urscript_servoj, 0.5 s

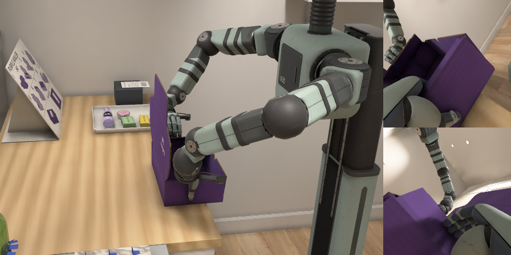R joints 77 55 54 89 -31 -55 -107, 426 -128 888, -1 76 -65, 0 65 76, 55, tips 12 5 104, 18 74 105, 3 73 105, -11 73 102. L joints 91 43 60 95 31 -31 -133, 431 121 829, -3 -11 -99, 21 97 -11, 3, tips 13 -35 104, 18 -52 104, 4 -50 104, -10 -49 100. Torso joints 743. Base. Camera 701 1270 1530, -21 -90 -39, -98 21 3
servoj([1.3448, 0.9552, 0.9346, 1.5525, -0.5374, -0.9586, -1.8689]) # right
rq_move(80) # right
set_thumb([0.012, 0.005, 0.104]) # right
set_index([0.018, 0.074, 0.105]) # right
set_middle([0.003, 0.073, 0.105]) # right
set_ring([-0.011, 0.073, 0.102]) # right
servoj([1.5907, 0.7496, 1.0503, 1.6556, 0.5391, -0.5399, -2.3162]) # left
rq_move(245) # left
set_thumb([0.013, -0.035, 0.104]) # left
set_index([0.018, -0.052, 0.104]) # left
set_middle([0.004, -0.050, 0.104]) # left
set_ring([-0.010, -0.049, 0.100]) # left
set_torso([0.743])
set_base([0.000, 0.000, 0.0000])

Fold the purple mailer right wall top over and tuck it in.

servoj([1.7677, 0.8897, 0.6787, 1.7860, -0.1262, -0.6440, -1.9821]) # right
rq_move(79) # right
set_thumb([0.012, 0.006, 0.104]) # right
set_index([0.018, 0.074, 0.106]) # right
set_middle([0.004, 0.075, 0.106]) # right
servoj([1.5854, 0.7447, 1.0472, 1.6488, 0.5379, -0.5397, -2.3211]) # left
rq_move(255) # left
set_thumb([0.008, -0.060, 0.091]) # left
set_index([0.017, -0.037, 0.098]) # left
set_middle([0.004, -0.044, 0.101]) # left
set_ring([-0.010, -0.048, 0.100]) # left
set_base([0.000, 0.000, -0.0003])
